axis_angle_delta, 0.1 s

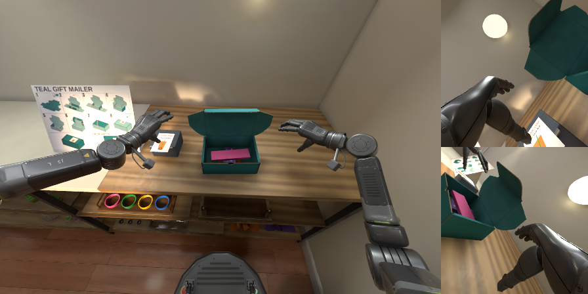R 545 -290 926, 49 27 -83, 54 65 53, 96, tips 15 -12 123, 21 106 124, 4 106 125, -13 107 122, -28 104 102. L 575 230 958, 72 -13 -68, -57 46 -68, 96, tips 15 12 123, 21 -106 124, 4 -106 125, -12 -107 121, -27 -101 104. Base. Head 0 45. Camera 96 0 1372, 67 0 -74, 0 -100 0

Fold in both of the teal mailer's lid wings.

right position: 1.8 -0.9 -0.5; rotation: 0.14 -0.62 -0.77 10.4; thumb: 0.0 0.0 0.0; index: 0.0 0.0 0.0; middle: 0.0 0.0 0.0; ring: 0.0 0.0 0.0; little: 0.1 0.0 0.0
left position: 0.0 -0.1 0.0; rotation: -0.20 -0.78 0.59 0.1; thumb: 0.0 -0.1 0.1; index: 0.0 0.1 0.1; middle: 0.0 0.0 0.0; ring: 0.0 0.0 0.0; little: -0.1 -0.3 -0.2
base: 0.0 0.0 0.0
head: -0.1 0.0
